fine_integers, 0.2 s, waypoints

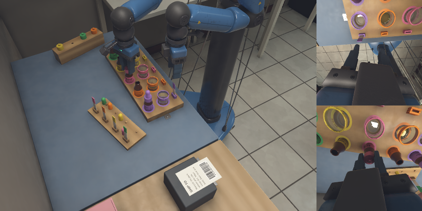R 407 119 92, 0 0 -100, -51 86 0, 27. L 260 240 144, 0 0 -100, -10 -99 0, 51. Base. Camera 555 880 792, -22 -60 -77, -94 34 0
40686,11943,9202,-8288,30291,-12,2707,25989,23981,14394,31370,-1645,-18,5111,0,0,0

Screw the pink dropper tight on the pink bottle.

40694,11950,8625,-7075,30550,80,1366,25955,23908,14402,31347,-1641,68,5111,25,-29,0
